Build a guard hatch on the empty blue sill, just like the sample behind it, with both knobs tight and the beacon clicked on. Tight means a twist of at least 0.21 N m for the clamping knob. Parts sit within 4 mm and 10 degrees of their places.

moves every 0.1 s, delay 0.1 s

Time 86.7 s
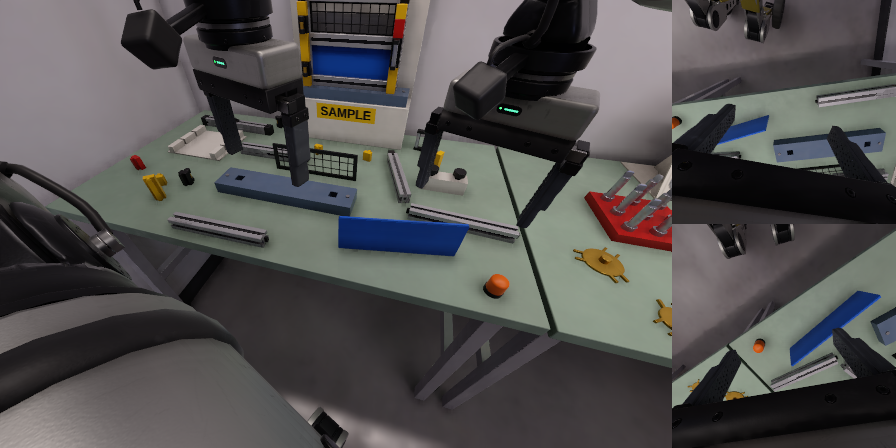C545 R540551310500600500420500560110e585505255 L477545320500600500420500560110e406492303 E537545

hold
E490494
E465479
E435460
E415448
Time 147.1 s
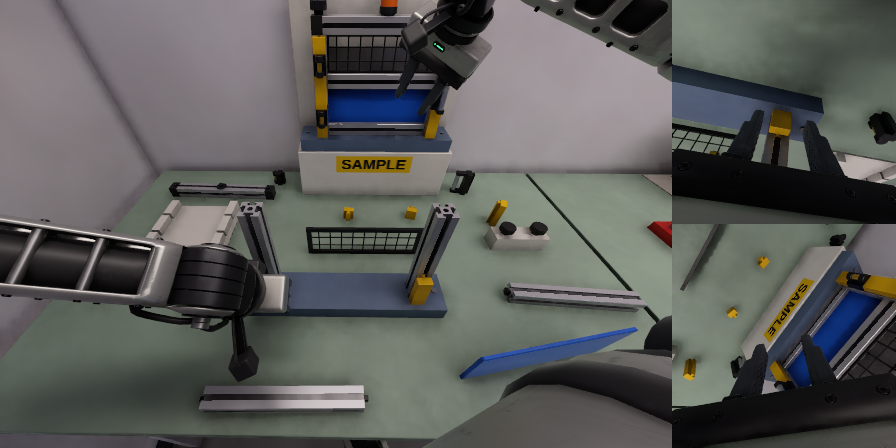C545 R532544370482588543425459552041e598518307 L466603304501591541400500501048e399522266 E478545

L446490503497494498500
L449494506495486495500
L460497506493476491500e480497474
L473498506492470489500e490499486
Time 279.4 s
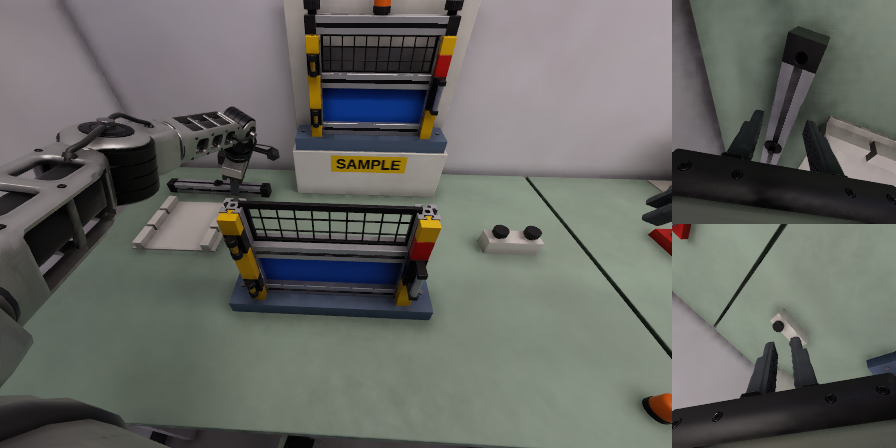C545 R610562316510592539447538424017e626517226 L428613401468591527492526404048e432543317 E515545

L497508502
hold
hold
hold
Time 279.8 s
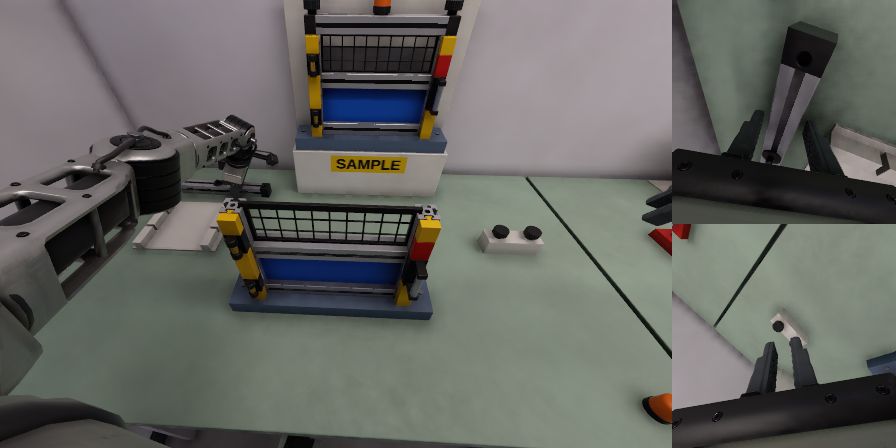C545 R610562316510592539447538424017e626517226 L427616401468591527492526404048e437547317 E515545

hold
L500500500500500500460
L500500500500500500460
L500500500500500500466
hold
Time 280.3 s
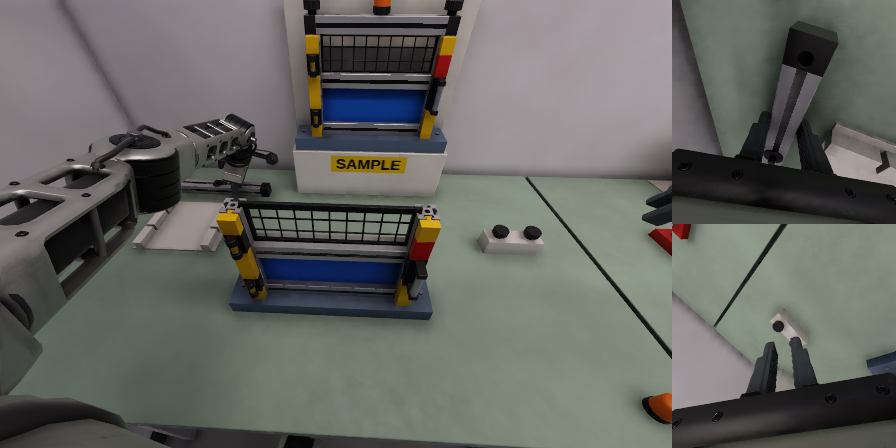C545 R610562316510592539447538424017e626517227 L426615402468591527492526404031e437547318 E515545

L500496500
L501483499
L506469494500500500500
L515463484499500501500
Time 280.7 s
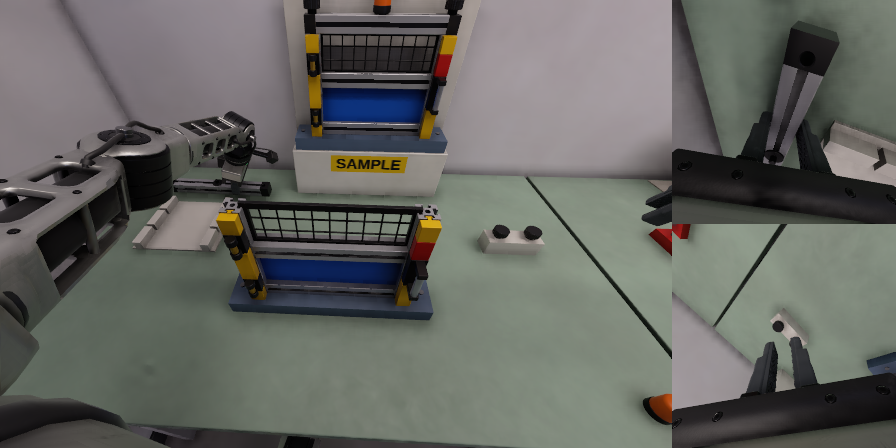C546 R610562316510592538447538424017e626517226 L427611401469591527492526404031e430541317 E515545

R500500499 L522463477498500501500
L527462472497499501500
L530459468497499501500
L532458466497500502500
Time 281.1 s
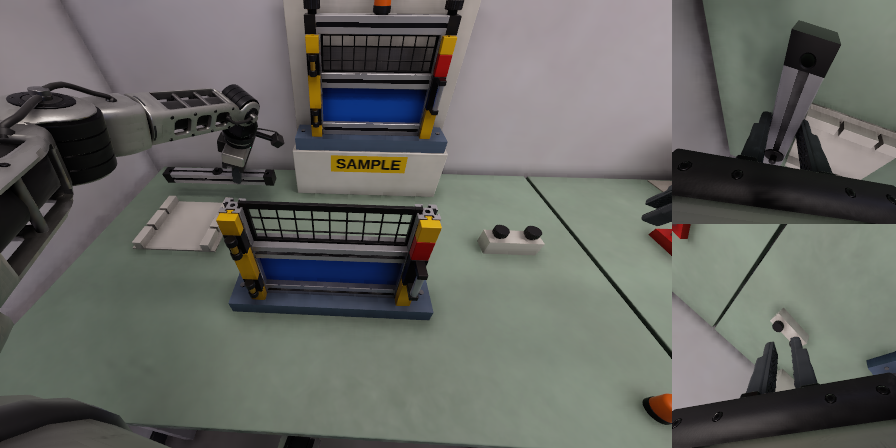C545 R610562316510592538447538424017e626517226 L437596390469592523493522403031e420530314 E515545

L532458466496500502500
L532458467496499502500
L533458467497500501500
L533459467497500501500
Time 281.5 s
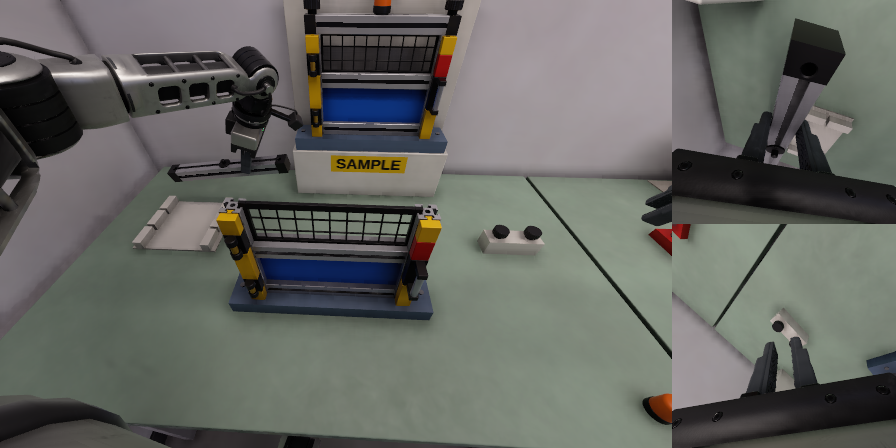C545 R610562316510592538447538424017e626517226 L451579376468593518494517402030e419522314 E515545

L533459466497500501500
L534458466497500501500e514475500
L534458466497500501500e518464497
L535462465496500501500e523455493
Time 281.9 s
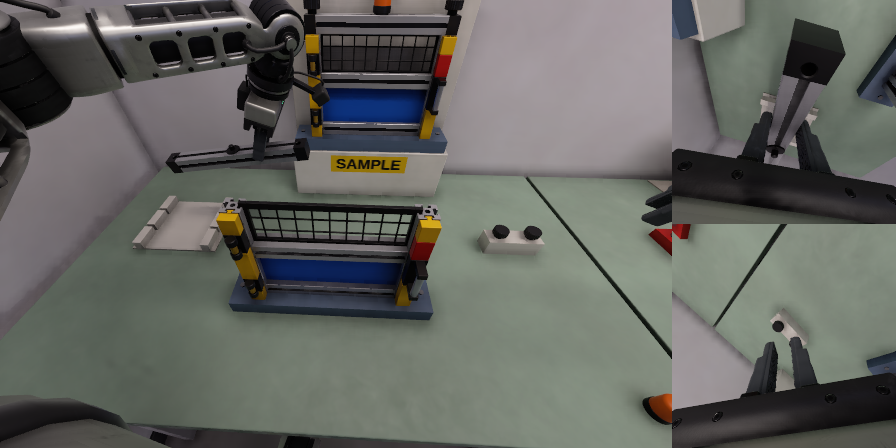C545 R610562316510592538447538424017e626517226 L465562362467593514494513401030e424511313 E515545

L536466463496500501500e526454490
L539473460497500501500e528462490
L541481458497500501500e530471491
L543491456497500501500e532481494
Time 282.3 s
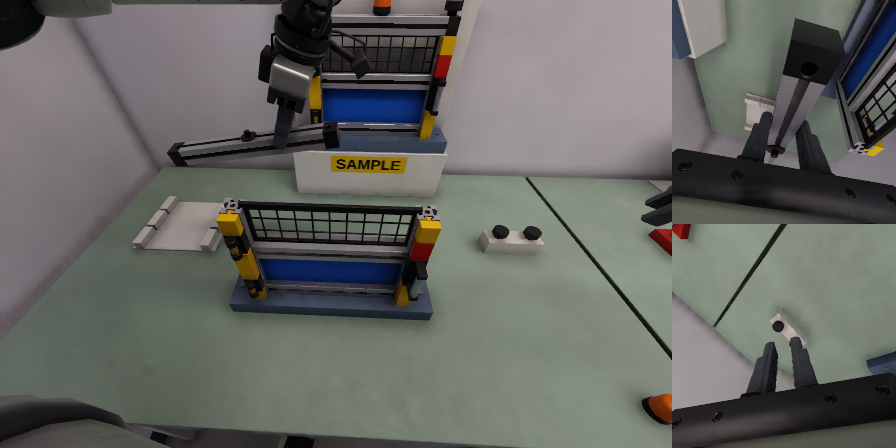C545 R610562316510592538447538424017e626517226 L481550345467594509495508400030e435495309 E515545

L543497456497500501500e533489497
L543501456497500501500e535493498
L542501457497500501500e536495498
L538502461497500501500e534497497
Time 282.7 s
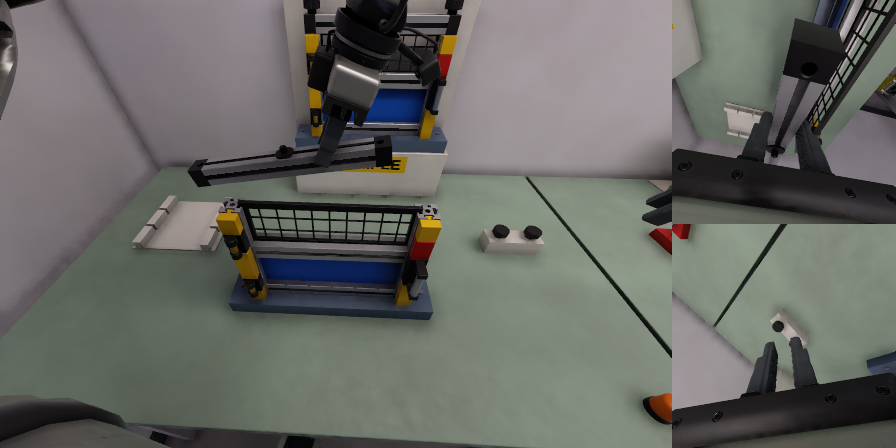C545 R610562316510592538447538424017e626517226 L497549329467594505496504400030e445492308 E515545

L531502468497500501500e530498496
L519501479
L509499487
L503498493
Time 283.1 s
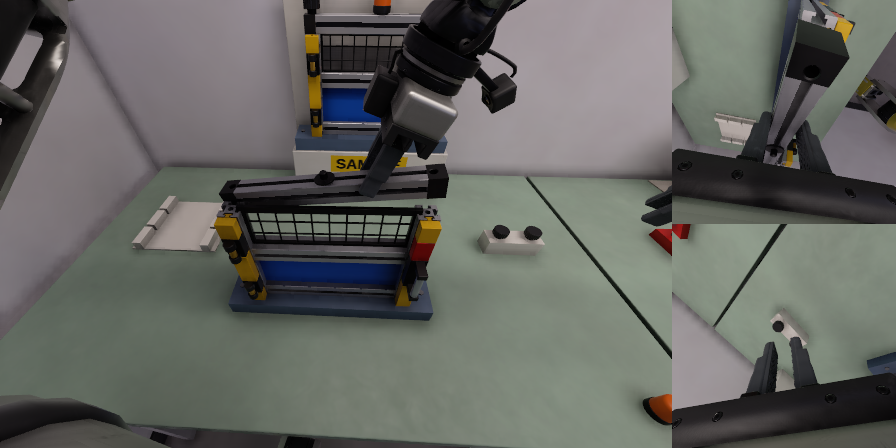C546 R610562316510592538447538424017e626517226 L510550316466594505491502400031e457491307 E515545

hold
hold
L501505493497492503500
L501511491496489505500
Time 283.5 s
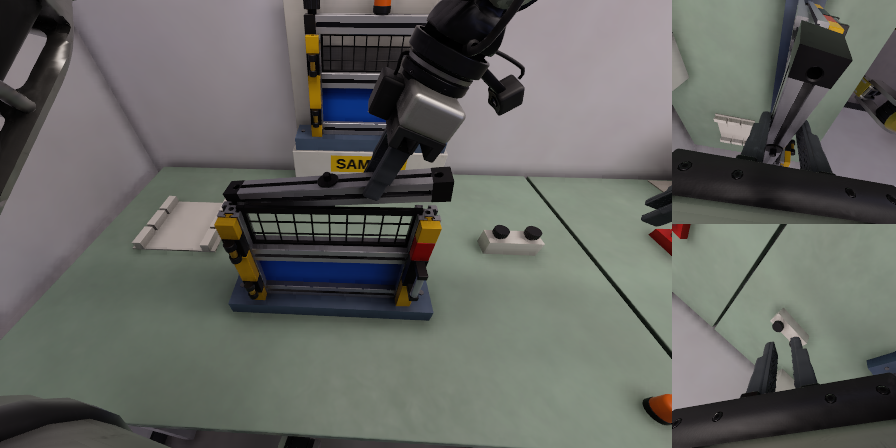C546 R610562316510592538447538424017e626517226 L510551316465594504492502400032e458491307 E515545

L501512492
L500511492
L499510490
L499510489495495498500
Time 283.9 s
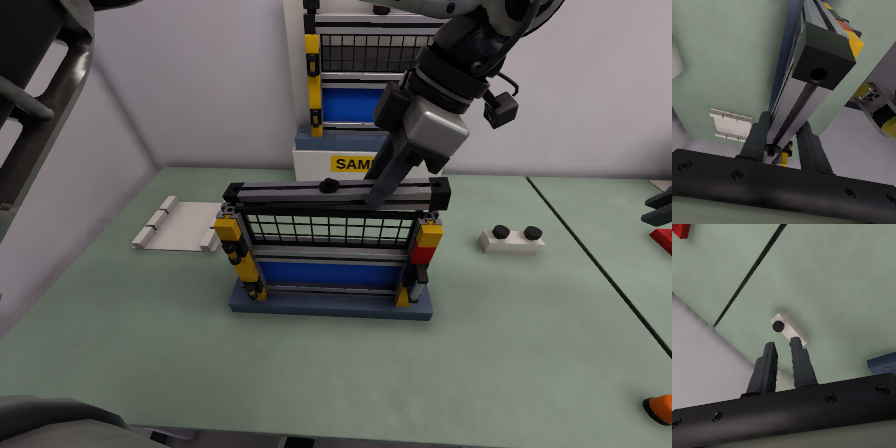C546 R610562316510592538447538424017e626517226 L511554316462593504496503400032e460493307 E515545

L499509488495495498500
L499508488494495498500
hold
L500503487
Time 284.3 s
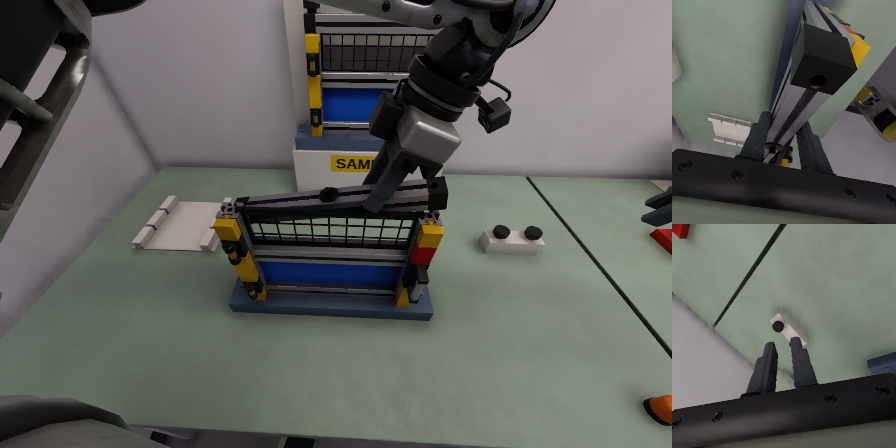C546 R610562316510592538447538424017e626517226 L510556316465594504497503400032e458493307 E515545

hold
hold
L500493487
L500484487
L500485488
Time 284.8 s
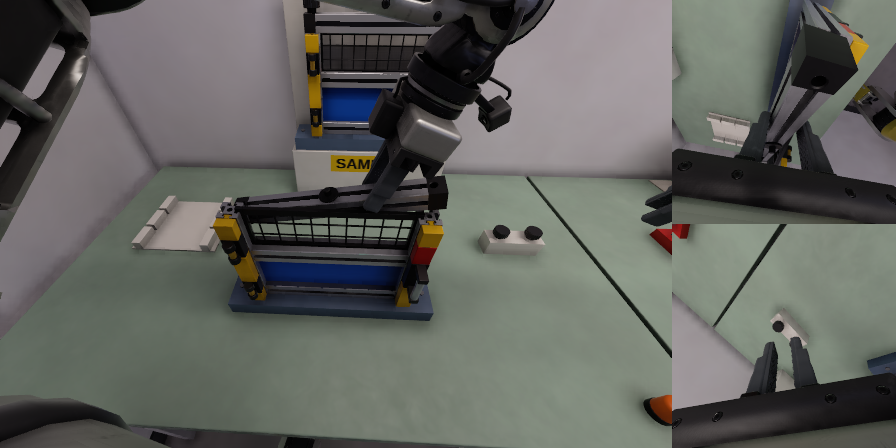C546 R610562316510592538447538424017e626517226 L510554316465594503497502400033e458493307 E515545

L500493491496496500500
hold
L501499493
hold
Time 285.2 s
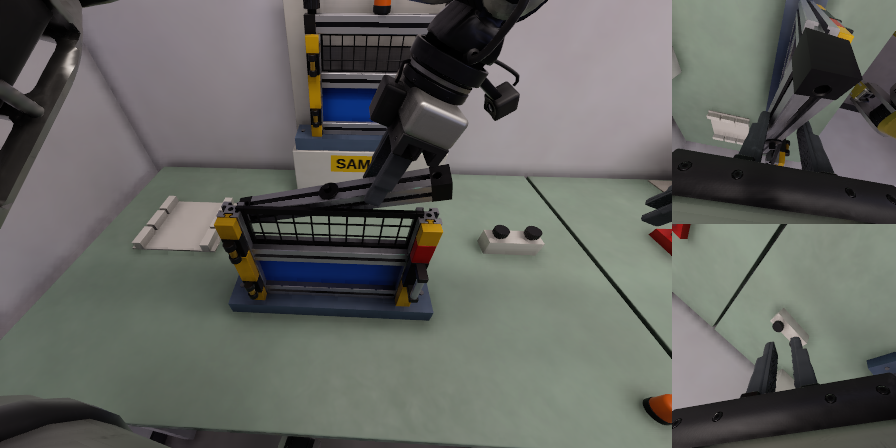C546 R610562316510592538447538424017e626517226 L510552315465594502496501400034e458492307 E515545

L501500492496496498500
L501502492495496496500
L501505492495496496500
L501508492
L501510491495496500500
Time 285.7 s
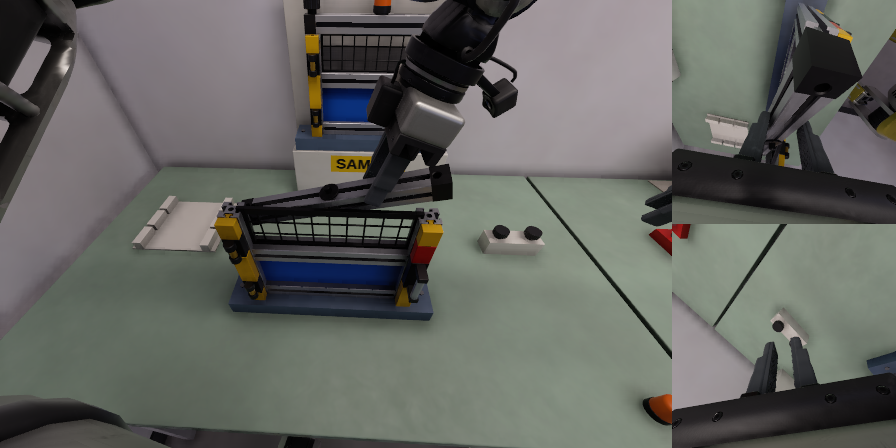C546 R610562316510592538447538424017e626517226 L510552315469595502497501400034e456492308 E515545

L500510491495497502500
L500508490495497503500
L500506490
L500505490
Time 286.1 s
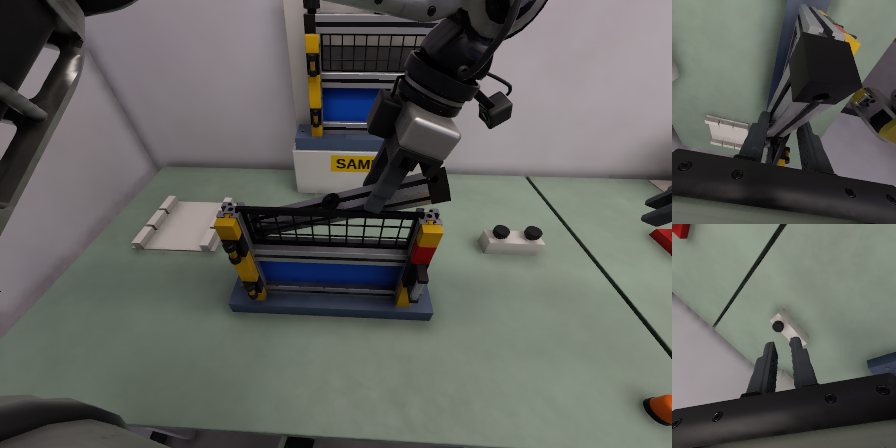C546 R610562316510592538447538424017e626517226 L510555315467594503497502400033e457493308 E515545

hold
hold
L500502489495497501500
hold
L500501489
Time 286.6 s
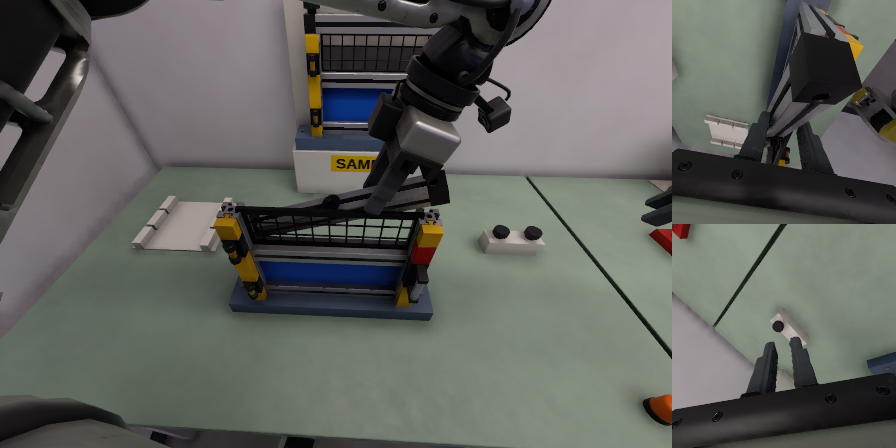C546 R610562316510592538447538424017e626517226 L511556315466594502497501400033e458494308 E515545

L500493489
L500484489
L500485489
L500493490
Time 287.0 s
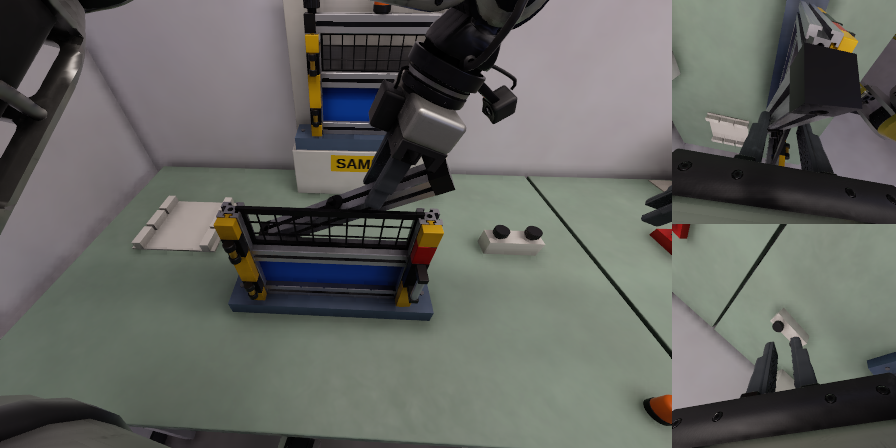C546 R610562316510592538447538424017e626517226 L510552315466594502497501400033e457492307 E515545

hold
hold
L501501490494498503500
L501504490494499505500
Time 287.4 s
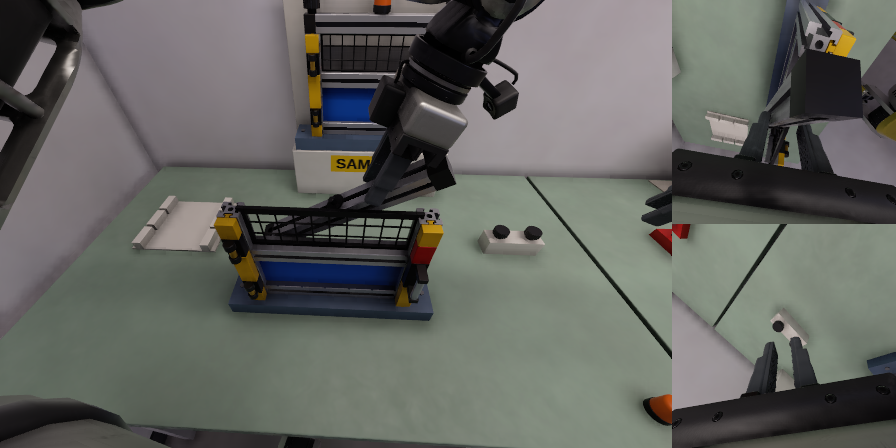C546 R610562316510592538447538424017e626517226 L510552315465594502497501400033e458492307 E515545

L501507490
L500509489
L499508489494499499500
L499507488
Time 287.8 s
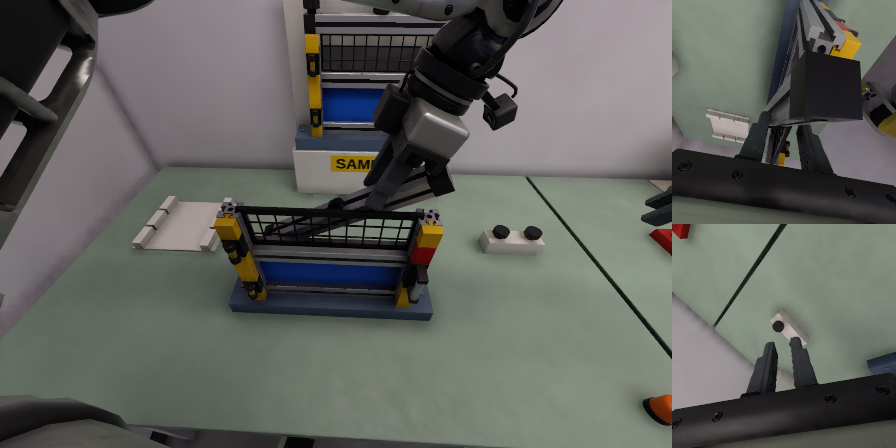C546 R610562316510592538447538424017e626517226 L511554315463593502497501400033e460493307 E515545

L499506488494498498500
L500506487
hold
L500504487493499500500
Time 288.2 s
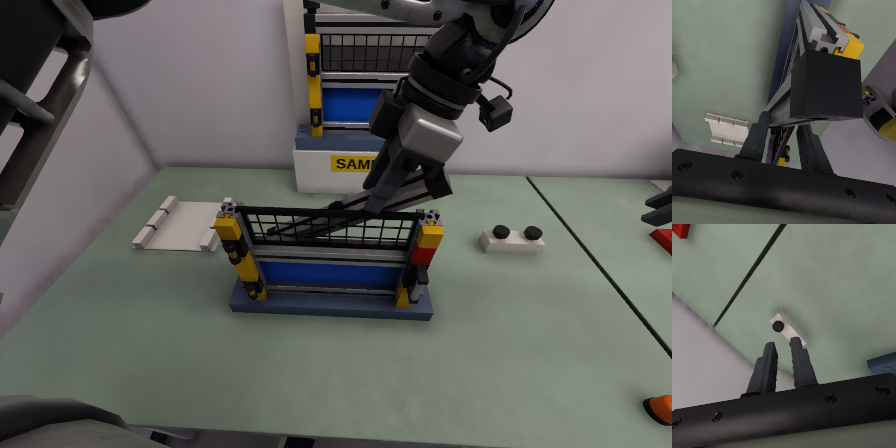C546 R610562316510592538447538424017e626517226 L510555315465594502497501400033e458494308 E515545

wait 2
L500494487
L500486487e499495497
L500485487
hold
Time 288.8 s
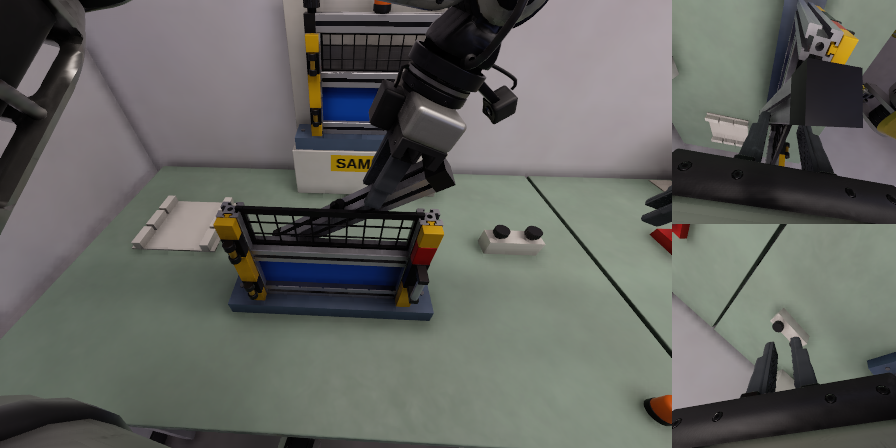C546 R610562316510592538447538424017e626517226 L510552315466594501496500400033e458492307 E515545

hold
hold
L501501488495498498500
L502503487495499496500
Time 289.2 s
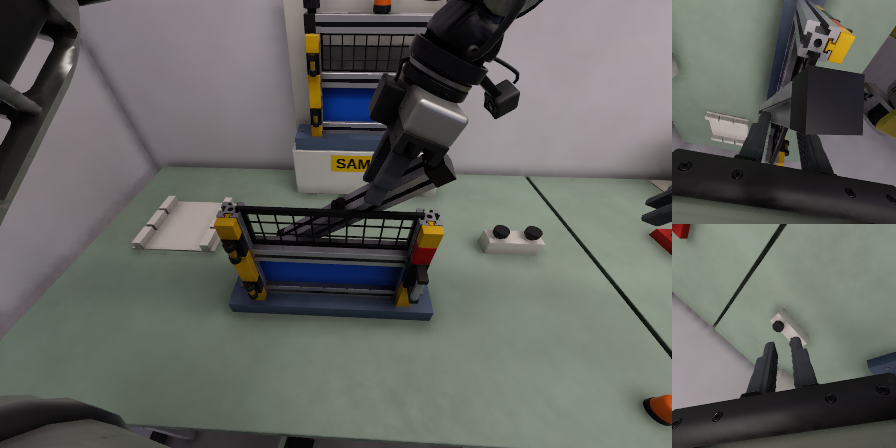C546 R610562316510592538447538424017e626517226 L510552315467594501497500400033e457492307 E515545

L501506487
L501509487
L501512488493500501500
L501511487493500503500
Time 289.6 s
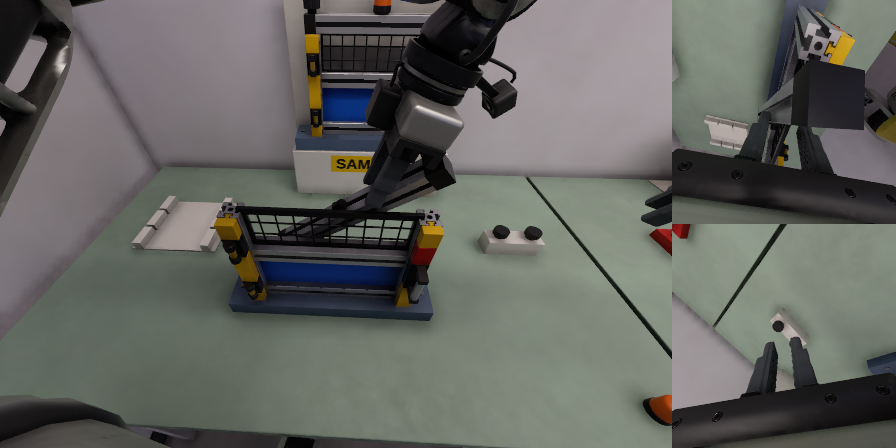C546 R610562316510592538447538424017e626517226 L510553315469595502497501400033e456492307 E515545

L500510487
L500510487494499503500
L500509487
hold
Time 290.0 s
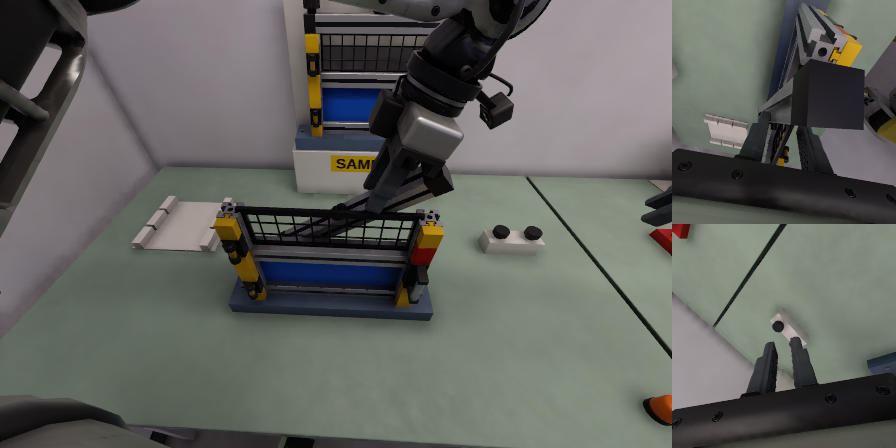C546 R610562316510592538447538424017e626517226 L511555315466594502498501400033e458493307 E515545

hold
L500496486
L500487486
L500486486
hold
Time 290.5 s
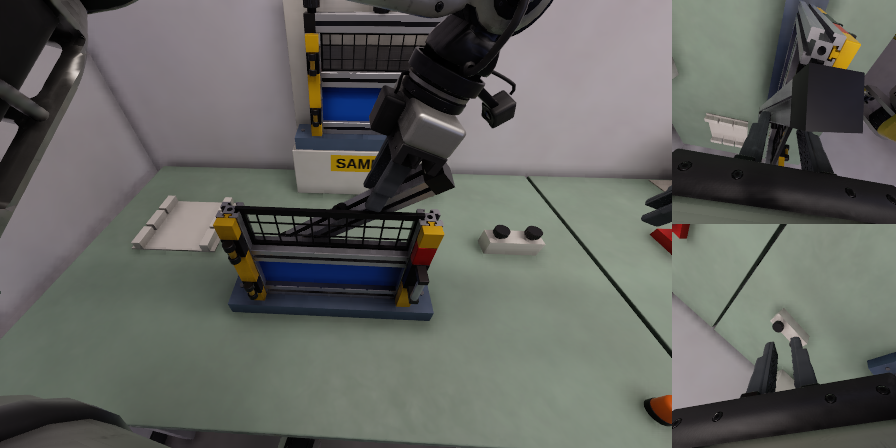C546 R610562316510592538447538424017e626517226 L511552315466594502497501400033e458492307 E515545

hold
hold
L501504489495499501500
L502508490495500502500
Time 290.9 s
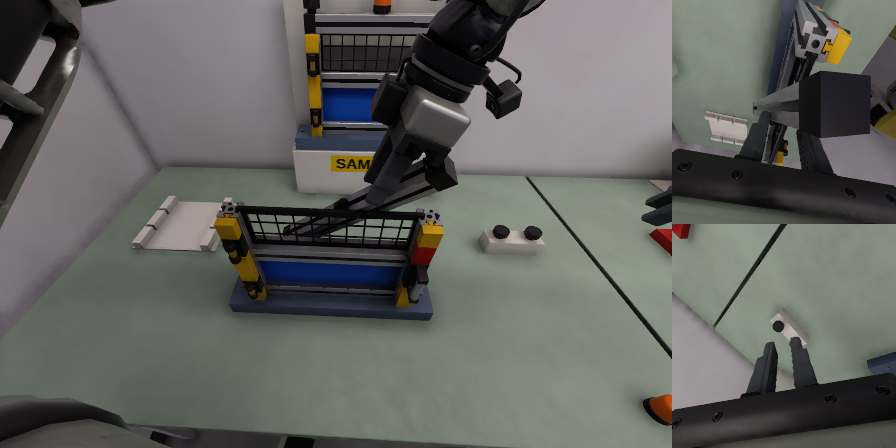C546 R610562316510592538447538424017e626517226 L511551314466594501497500400025e458492307 E515545

L502516489
L500521495
hold
L501498497499501500500
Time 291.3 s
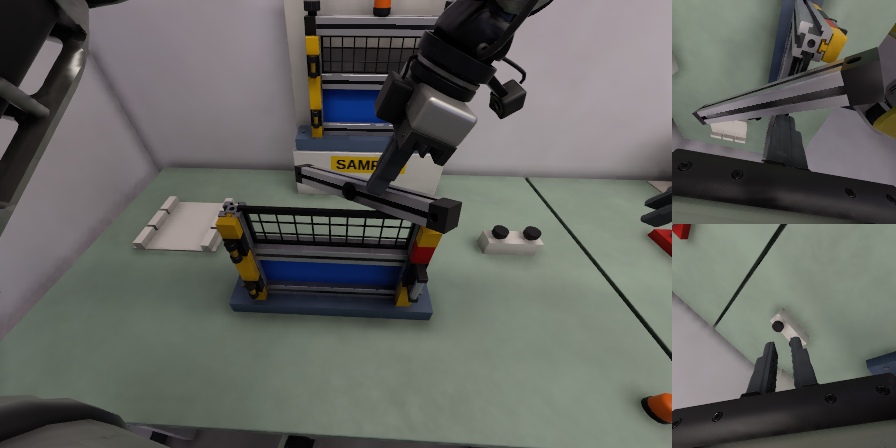C545 R610562316510592539447538424017e627517226 L511551315464593501498501400000e459492307 E515545

hold
hold
L499502501
L500501501
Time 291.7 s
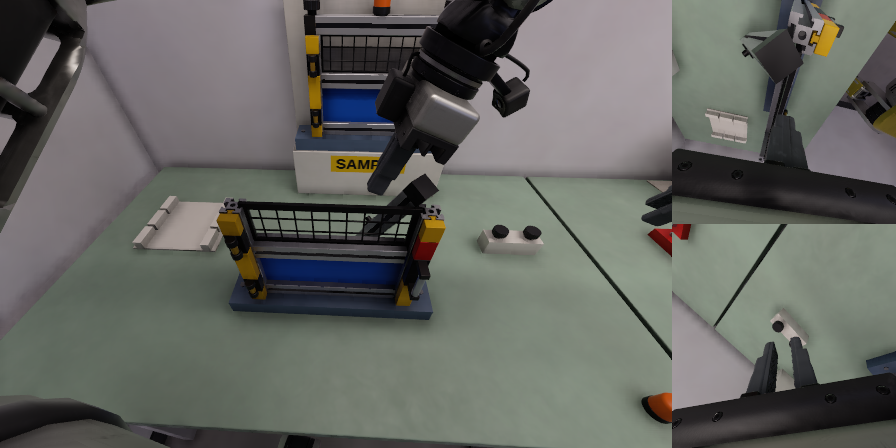C545 R610562316510592539447538424017e626517226 L511550314464593501497500400000e459492307 E515545

hold
L499500505497502497540
L498501514491507491540
L497502522486512485539
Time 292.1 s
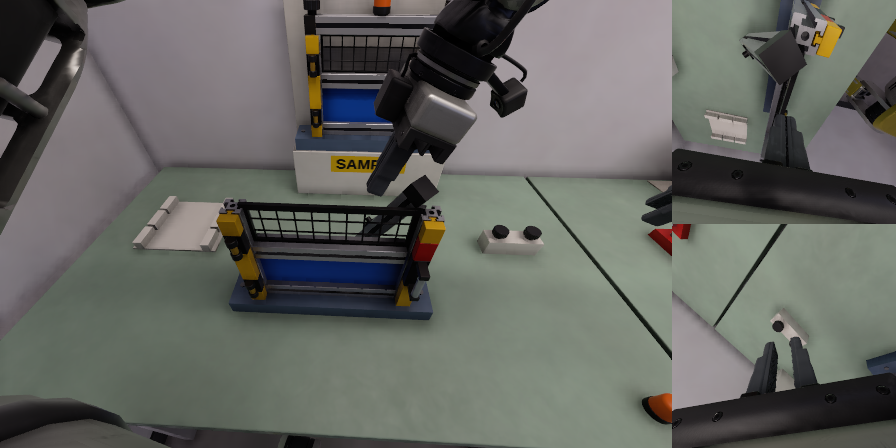C545 R610562316510592539447538424017e626517227 L511550316467594499494496400031e456494309 E515545

L496504527483515481500
L497508527483517478500
L497513525484517476500
L498518522486517475500
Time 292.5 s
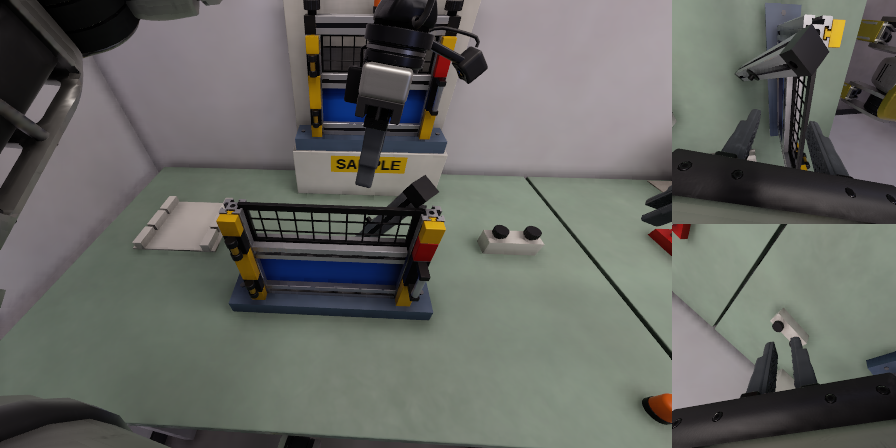C545 R610562316510592539447538424017e626517226 L509553326494598479468478408055e443506315 E515545

L499523520487517474500
L499526518489516473500
L499527518491515472500
L499524516493514472500e487534502
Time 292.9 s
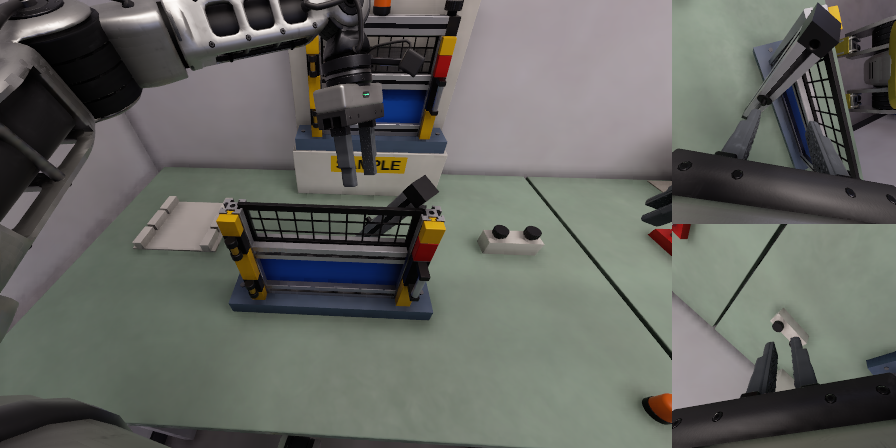C545 R610562316510592539447538424017e626517226 L509563335524588460439482423055e435523318 E515545

L500521514495512475500e493530501
L500515510497508482500e497521500
L500509505498504490500
L500503502
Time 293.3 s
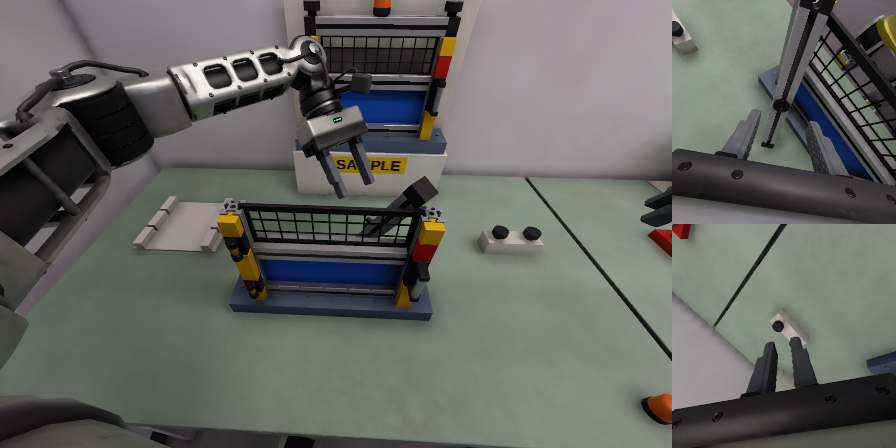C545 R610562316510592539447538424017e626517226 L508571340543574449424499434055e433532318 E515545

hold
hold
L506510492
L513520485
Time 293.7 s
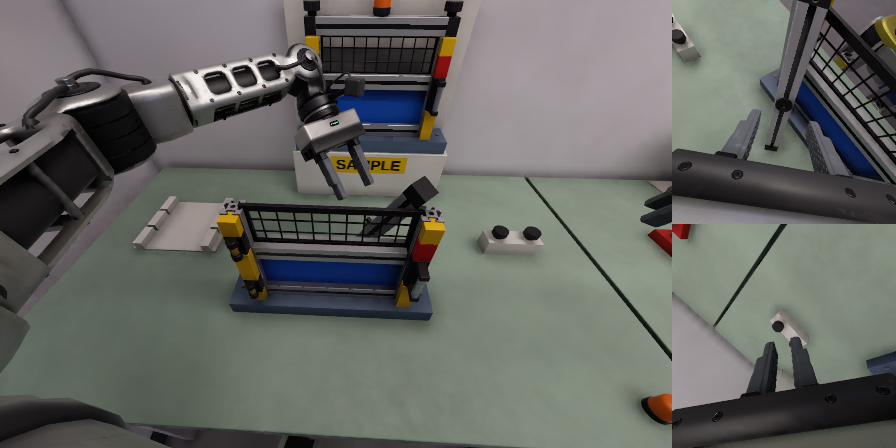C545 R610562316510592539447538424017e626517226 L509572340544574449424500435055e433533318 E515545

L515525482
L515524482
L514522483
L512519486
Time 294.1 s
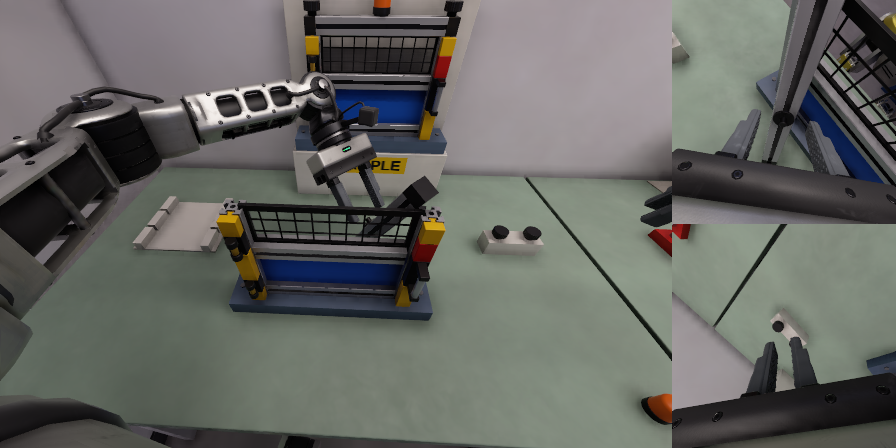C545 R610562316510592539447538424017e626517226 L514581334544574448424499435055e433537318 E515545

L507513491
L503507496
hold
hold
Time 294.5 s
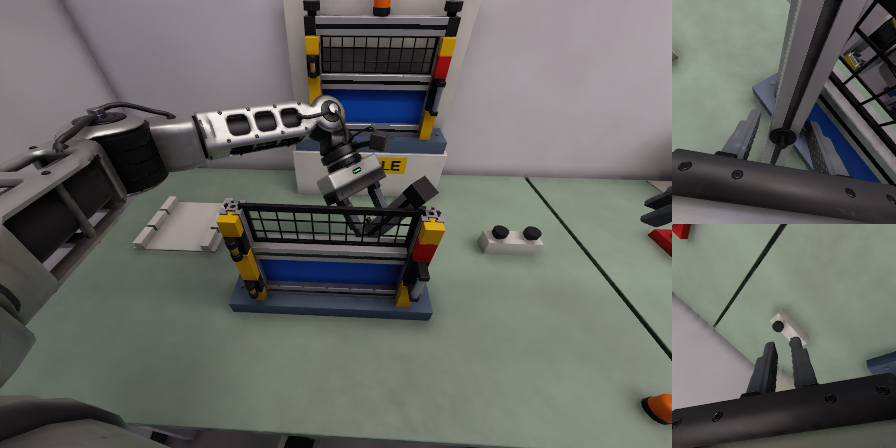C545 R610562316510592539447538424017e626517226 L518587329544574448424500435055e434540318 E515545

hold
L500500500500500500460
L500500500500500500460
L500500500500500500460
L500500500500500500490
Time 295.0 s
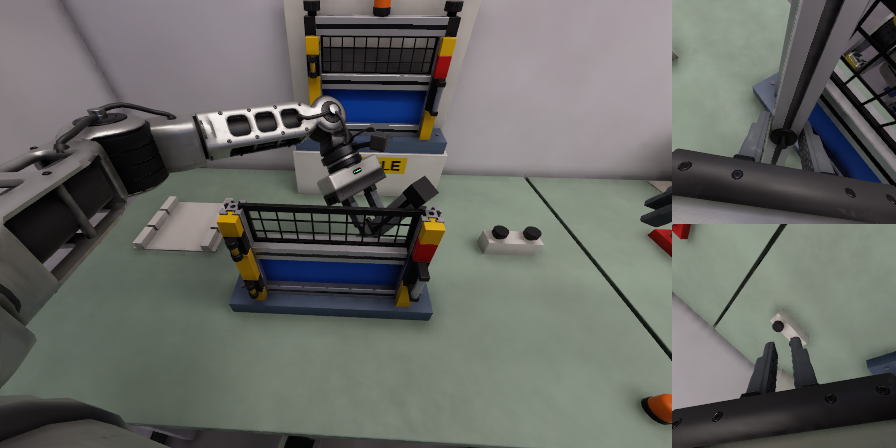C545 R610562316510592539447538424017e626517226 L518587329544574448424500435030e434540318 E515545

L500496501500500500490
L499491504500500500490
L499483506
L498479505501500501500
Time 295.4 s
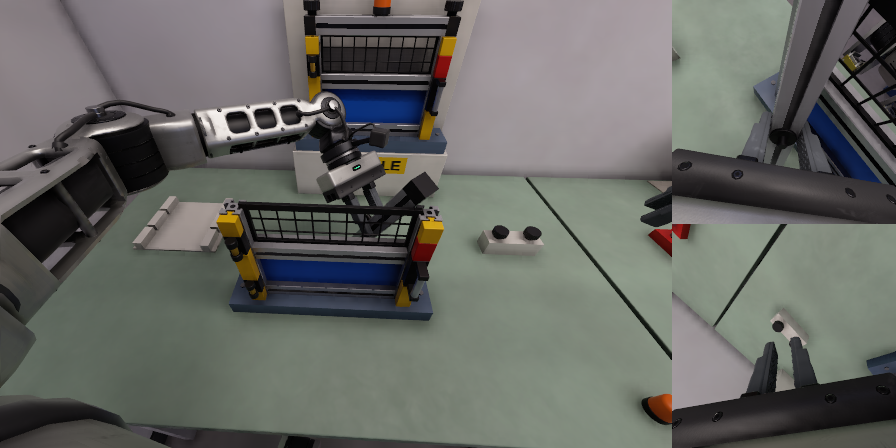C545 R610562316510592538447538424017e626517226 L518584331544574449424499435030e434539318 E515545

L496475504501499504500
L495472503501497507500
L495471501502496511500
L494472499503494514500e504470500
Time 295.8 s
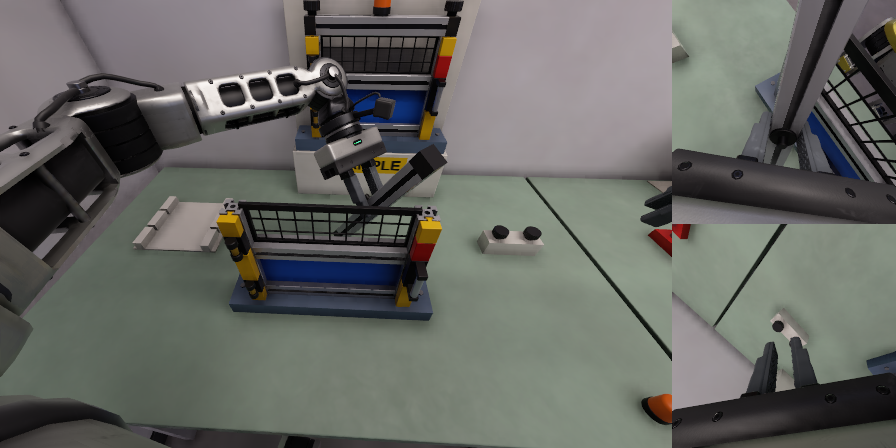C545 R610562316510592539447538424017e626517226 L516573332537579452427493432030e435531319 E515545

L494471498504492516500
L493470497505491517500
L493469496506491518500
L493468496506491517500
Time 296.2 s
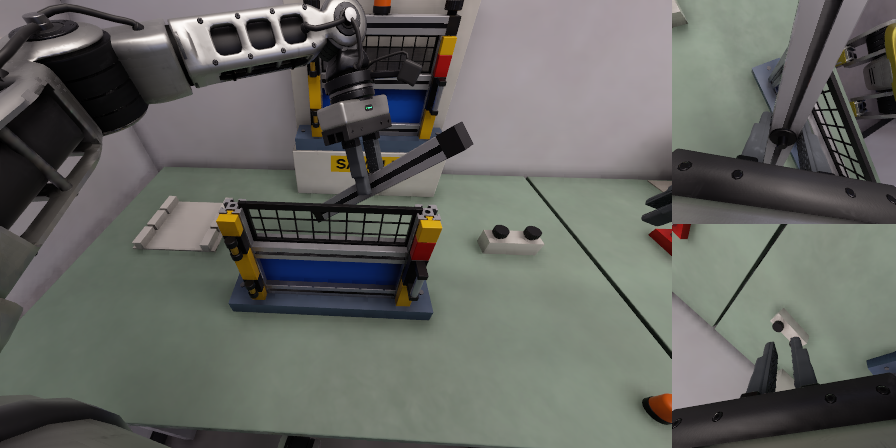C545 R610562316510592539447538424017e626517226 L513562331523589461438482423030e437520318 E515545

L493468496506491517500
L492469495507490516500
L491471494508490515500
L489474493509490515500
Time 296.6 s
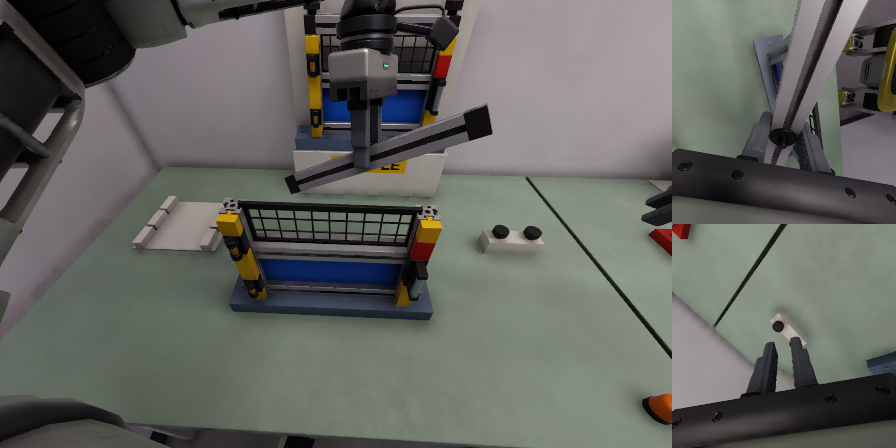C545 R610562316510592539447538424017e626517226 L509548329502596474458477412030e442505315 E515545

L487480490510489515500
L486489486510489515500
L484497484511490514500e499480490
L483499483511490513500e498479489
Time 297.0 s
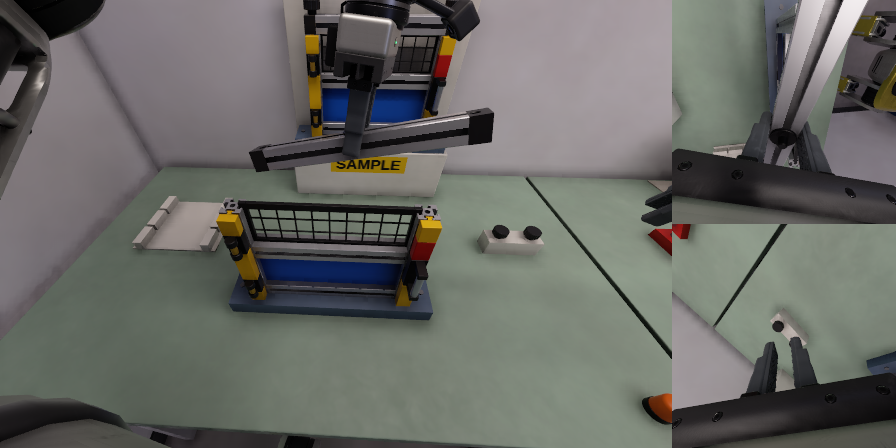C545 R610562316510592538447538424017e626517226 L503543323483598488478484404030e443495310 E515545

L483503483511490512500e499477487
L485511485510491511500e501481488
L489515488508493508500e503490493
L493514492505496505500e503497498
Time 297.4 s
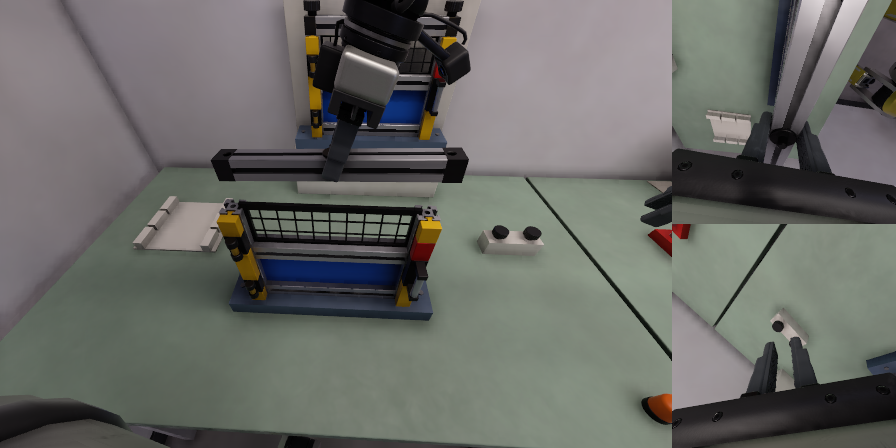C545 R610562316510592538447538424017e626517226 L497547317469595499493497400030e443488306 E515545

L496510496503498503500
L499507498
L500504499501500501500
L500501500
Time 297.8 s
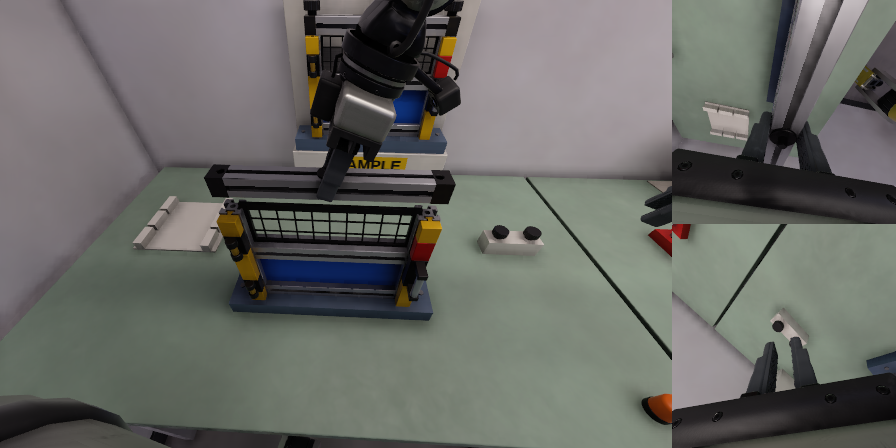C545 R610562316510592539447538424017e626517226 L496551316466594501495500400030e444488306 E515545

hold
hold
L500504499500499502500
L499509499500499503500
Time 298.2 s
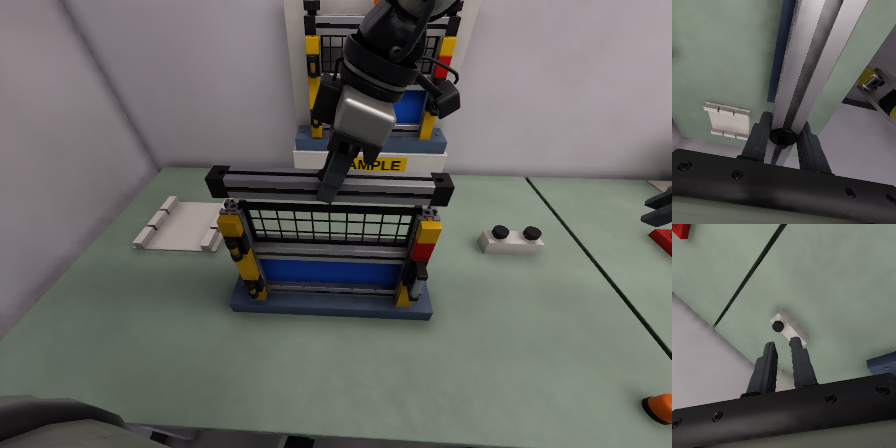C545 R610562316510592539447538424017e626517226 L496552316465594501496500400030e444489306 E515545

L500510500500500503500
L500507500500500501500
L500505500500500499500
L500504500500500498500
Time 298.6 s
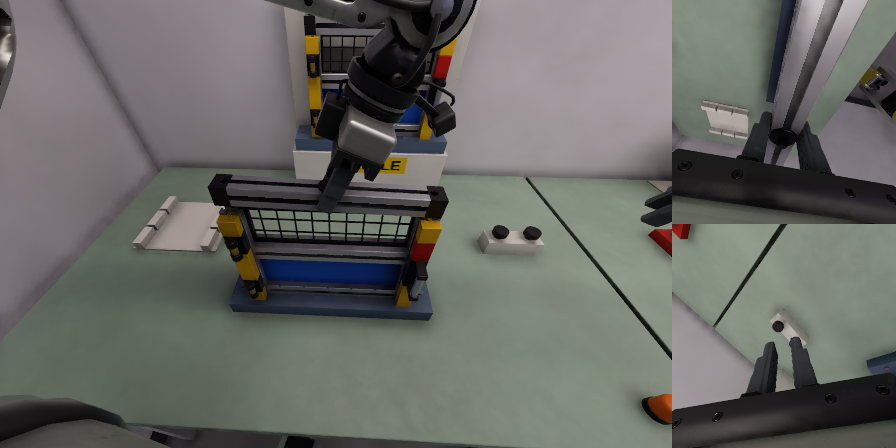C545 R610562316510592539447538424017e626517226 L495556316463593501496500400030e445490307 E515545

L500503499500500498500
L500503499500500498500
hold
L500500500
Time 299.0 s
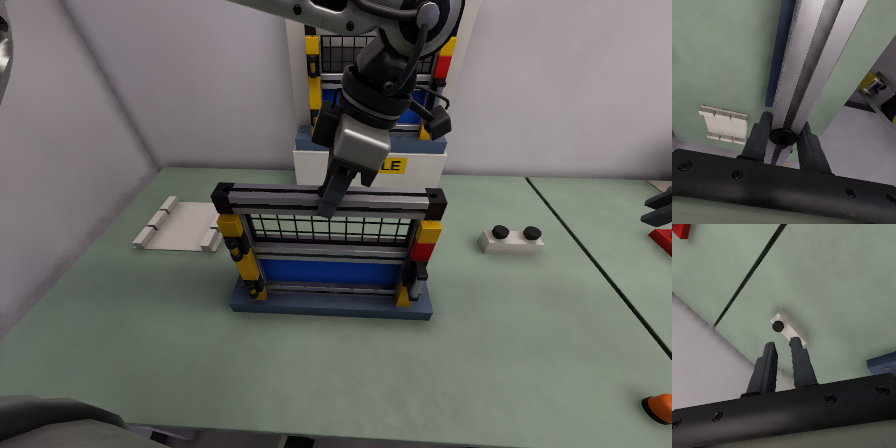C545 R610562316510592539447538424017e626517226 L495558315466594501496500400030e444491308 E515545

hold
hold
L500501500500500500511
hold
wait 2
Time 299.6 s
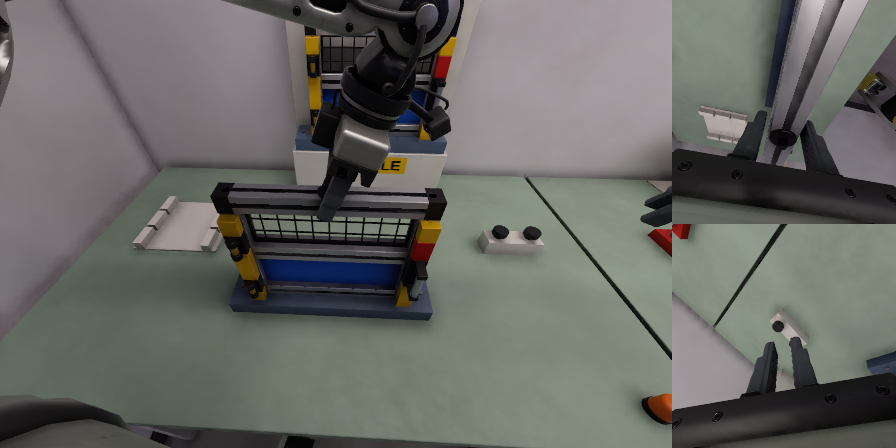C545 R610562316510592539447538424017e626517226 L495558315466594501496500400041e444491308 E515545

L500493500
L499479500
L489471502
L471473507
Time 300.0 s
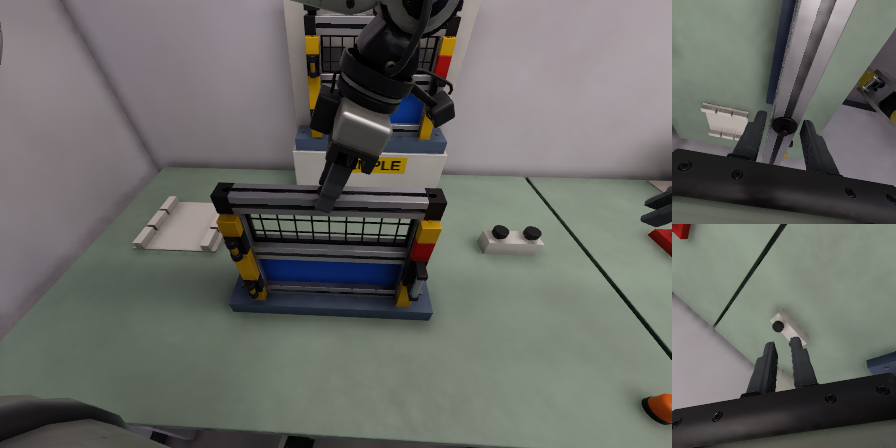C545 R610562316510592539447538424017e626517226 L494551316466594501496500400041e441489306 E515545

L455481512501499499500e455495489
L445488515503497497500e445500485
L442493515506495495500
L442496516509494493500
